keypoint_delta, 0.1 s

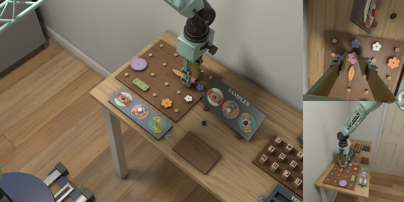R 147 1139 933, 0 100 0, -67 0 -74, 39. Base. Camera 1185, -1 81 58, 100 1 0

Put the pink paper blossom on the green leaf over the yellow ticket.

R499485498496500497502500504 B500500500
